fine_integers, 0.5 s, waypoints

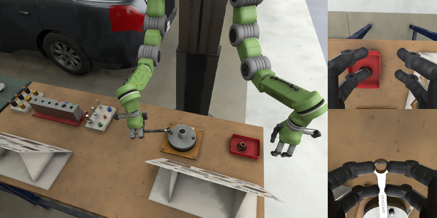R 580 -151 97, -2 2 -100, -95 -30 2, 13, tips 19 -16 131, 18 13 130, -18 10 130, -18 -12 130. L 535 432 146, 0 0 -100, 100 -1 0, 40, tips 18 28 147, 18 -28 147, -18 -28 147, -18 28 147. Base. Camera 1052 140 885, -61 -21 -76, -28 96 -4
58019,-15094,9674,-25275,18576,512,1305,1870,-1583,13061,1842,1322,13040,-1842,1014,13038,-1842,-1199,13017,53535,43174,14563,22299,22126,-24,4008,1842,2799,14708,1842,-2809,14652,-1842,-2823,14676,-1842,2780,14683,0,0,0

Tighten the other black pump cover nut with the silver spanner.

55530,-16463,5520,-24535,19624,456,0,1857,-83,12140,1842,-1077,11143,-1842,-1108,11418,-1842,1073,11406,53461,43167,14602,22297,22124,-32,4019,1842,2807,14706,1842,-2825,14650,-1842,-2832,14671,-1842,2771,14659,17,16,5
